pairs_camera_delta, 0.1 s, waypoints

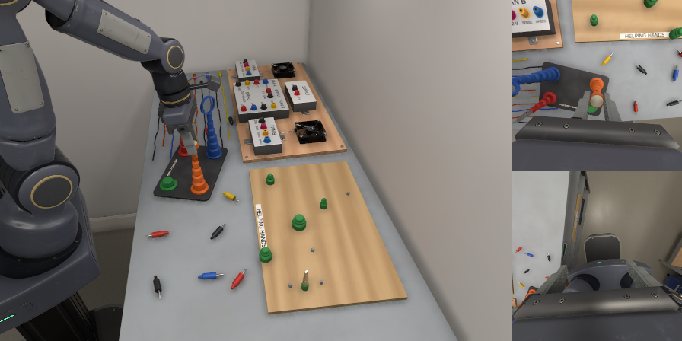R -423 121 416, 3 76 65, -90 31 -32, 110. L -148 -59 890, 17 75 63, -3 65 -76, 24. Base. Camera 671, -3 -76 -64

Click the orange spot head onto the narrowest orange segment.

R: position x=+0 y=+0 z=+0 | L: position x=+0 y=+13 z=+9 rotation rx=-0.1 ry=+0.2 rz=-0.2 grip=-24 | base forward=+0 left=+0 turn_left=+0.0
